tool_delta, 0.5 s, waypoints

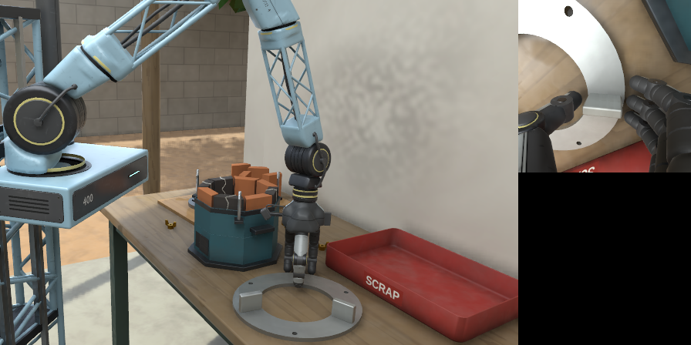R 124 548 1142, -1 99 -11, 12 11 99, 66, tips 0 -46 175, 30 43 178, 0 43 177, -30 44 178. Base. Camera 576, 1 26 97, 100 -5 0

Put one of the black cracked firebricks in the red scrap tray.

R500494440500500500499t500501500i500498500m500500501r500498500 B500500500
